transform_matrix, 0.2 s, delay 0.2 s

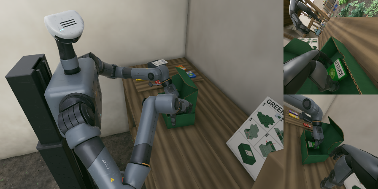R 486 -71 993, 13 13 -98, 69 70 18, 78, tips 17 -1 124, 28 94 125, 6 94 125, -17 95 121. L 533 143 878, 30 2 -95, -15 99 -3, 36, tips 17 -9 124, 26 -78 125, 6 -45 65, -13 -42 57. Base. Camera 249 -738 1613, 8 82 -57, 99 -15 -6
right matrix: -0.715 0.688 0.126 0.486 0.699 0.703 0.128 -0.071 -0.001 0.180 -0.984 0.993; gripper: 0.078; thumb: 0.017 -0.001 0.124; index: 0.028 0.094 0.125; middle: 0.006 0.094 0.125; ring: -0.017 0.095 0.121
left matrix: -0.941 -0.148 0.305 0.533 -0.149 0.989 0.021 0.143 -0.304 -0.026 -0.952 0.878; gripper: 0.036; thumb: 0.017 -0.009 0.124; index: 0.026 -0.078 0.125; middle: 0.006 -0.045 0.065; ring: -0.013 -0.042 0.057
base: 0.000 0.000 0.000

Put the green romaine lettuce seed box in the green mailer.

right matrix: -0.715 0.688 0.127 0.485 0.699 0.703 0.128 -0.071 -0.001 0.180 -0.984 0.993; index: 0.028 0.093 0.125; ring: -0.017 0.095 0.120
left matrix: -0.940 -0.148 0.308 0.533 -0.149 0.989 0.021 0.143 -0.308 -0.027 -0.951 0.846; gripper: 0.021; thumb: 0.018 -0.015 0.124; index: 0.025 -0.072 0.124
